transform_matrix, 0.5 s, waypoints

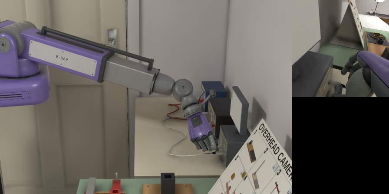R 677 -431 53, 50 -15 -85, -29 -96 0, 8, tips 18 28 104, 18 67 105, 6 35 86, -9 32 78, -18 32 70. Base. Camera 166 -1605 720, 21 91 -36, 97 -22 0
matrix: 0.818 -0.287 0.499 0.677 -0.245 -0.958 -0.149 -0.431 0.520 -0.001 -0.854 0.053; gripper: 0.008; thumb: 0.018 0.028 0.104; index: 0.018 0.067 0.105; middle: 0.006 0.035 0.086; ring: -0.009 0.032 0.078; little: -0.018 0.032 0.070
base: 0.000 0.000 0.000

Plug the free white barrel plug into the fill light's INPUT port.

matrix: 0.817 -0.287 0.499 0.638 -0.246 -0.958 -0.149 -0.423 0.521 -0.001 -0.854 0.123; gripper: 0.009; thumb: 0.017 0.028 0.104; index: 0.017 0.068 0.105; middle: 0.006 0.037 0.087; ring: -0.009 0.032 0.077; little: -0.018 0.033 0.071
